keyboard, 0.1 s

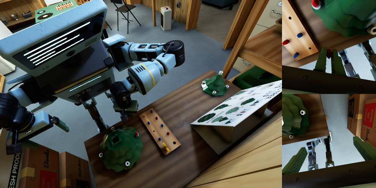R -414 451 176, 0 100 0, -86 0 -51, 110. L -140 615 338, 1 100 0, -99 1 14, 12. Base. Camera 727, -10 78 61, 99 13 0

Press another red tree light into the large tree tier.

L> a19 r5 s10 q7 x12
